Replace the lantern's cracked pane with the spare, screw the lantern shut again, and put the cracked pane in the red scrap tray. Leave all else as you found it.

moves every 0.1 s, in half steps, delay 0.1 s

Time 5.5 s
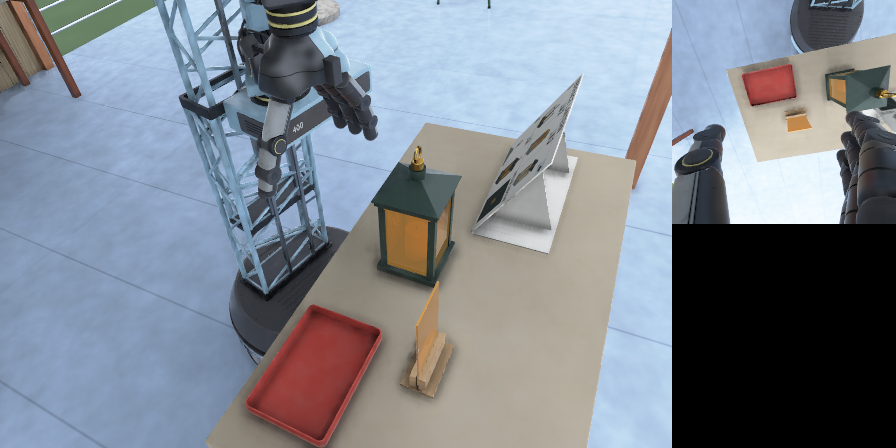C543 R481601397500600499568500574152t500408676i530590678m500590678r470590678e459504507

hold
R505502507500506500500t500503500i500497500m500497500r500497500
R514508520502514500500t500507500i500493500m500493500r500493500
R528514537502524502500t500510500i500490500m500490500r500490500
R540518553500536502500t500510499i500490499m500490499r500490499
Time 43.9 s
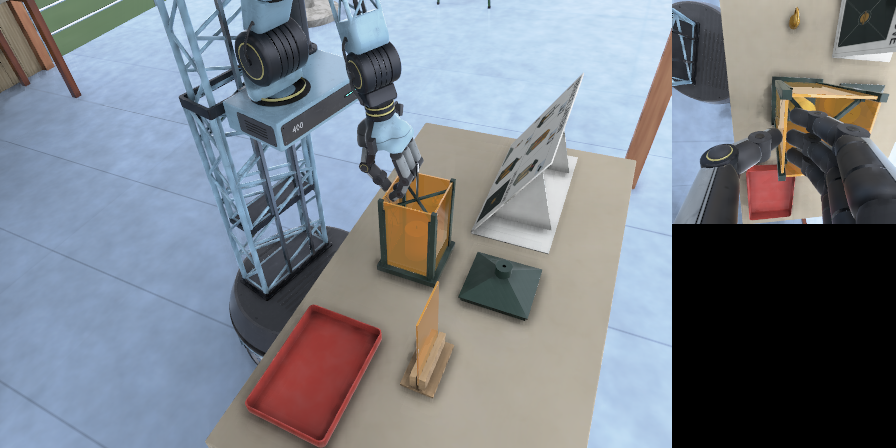C543 R513677468510599495587488453002t500487673i530514677m500512676r470514677e474505514

Rt500492504m500507503
R502498498t500494503i500501501m500505502r500501501
R502498496i500497501m500503501r500497501
R503498494m500502500
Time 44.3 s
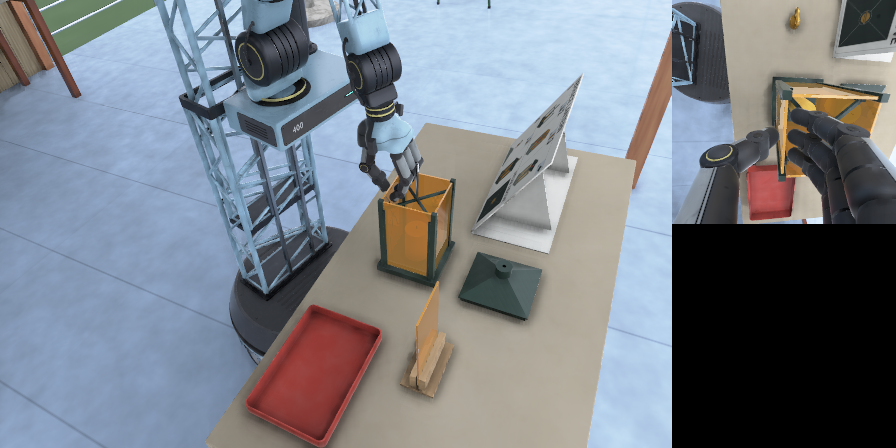C543 R513677468510599495587489453010t500481676i530516678m500515678r470516678e474505514

Ri500495500r500496500
Ri500495500r500495500
Ri500495500r500495500
Ri500495500r500495500
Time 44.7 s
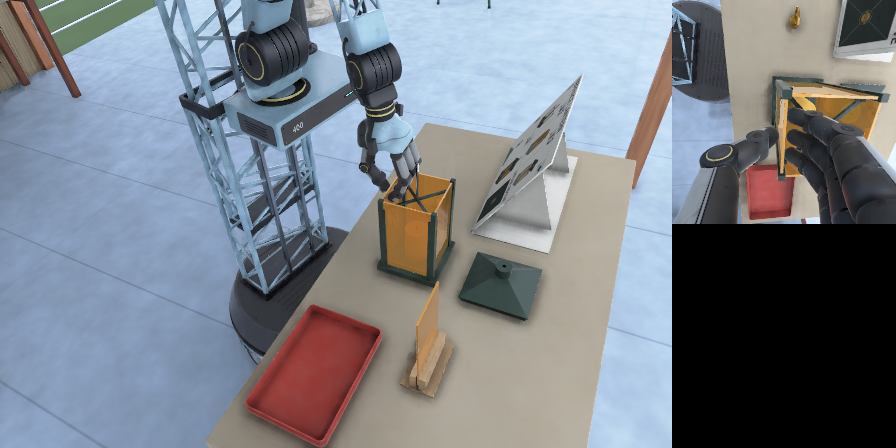C543 R513677468510599494588489453010t500481676i530511678m500514677r470511678e474505514

Rt500505498i500498499m500499500r500499499
Rt500512495i500495497m500496499r500496497
Rt500518492i500492495m500493497r500492495
Rt500516493i500492496
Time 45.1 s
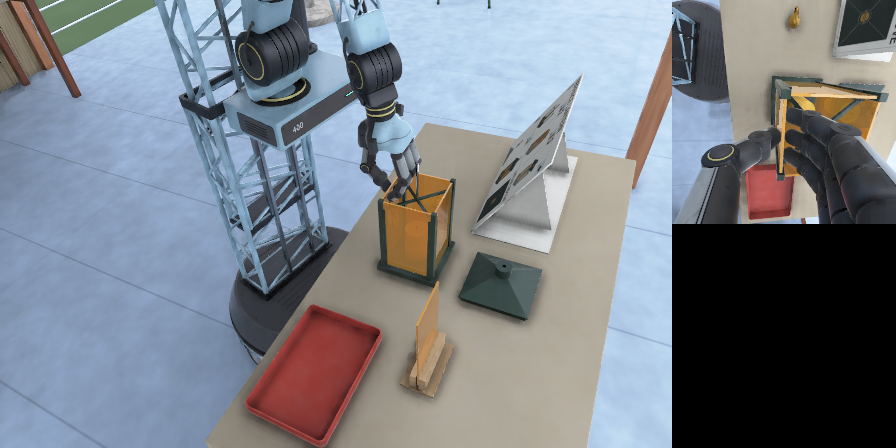C543 R513677467510599494587488453001t500485674i530509678m500510677r470509677e474505514

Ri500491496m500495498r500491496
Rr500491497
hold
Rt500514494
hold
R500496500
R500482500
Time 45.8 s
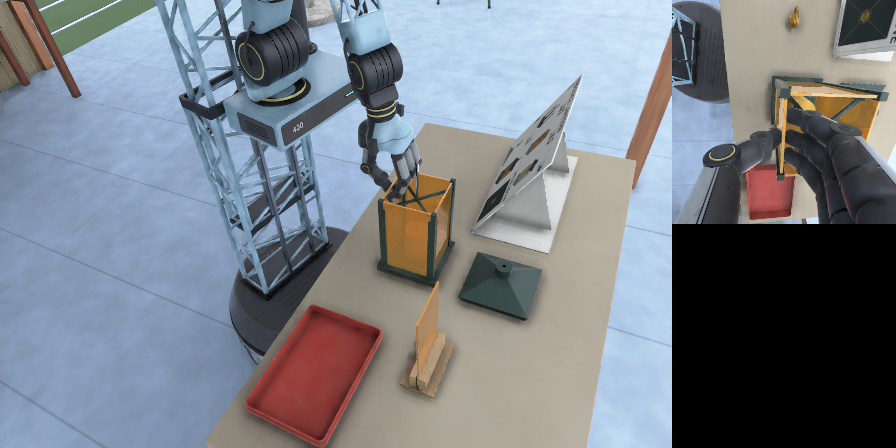C543 R514677467510599495587489453000t500487674i530509677m500509676r470508677e474505513

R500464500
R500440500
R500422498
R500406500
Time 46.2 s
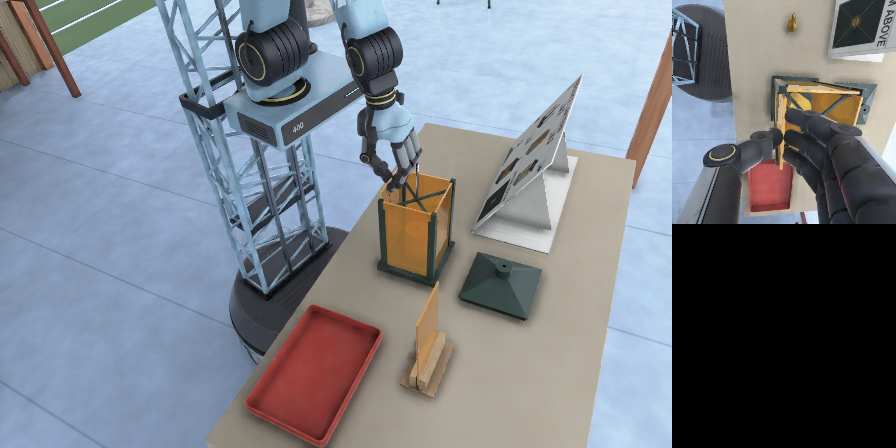C543 R514667467510599495587489453000t500487674i530509677m500509676r470508678e468503520

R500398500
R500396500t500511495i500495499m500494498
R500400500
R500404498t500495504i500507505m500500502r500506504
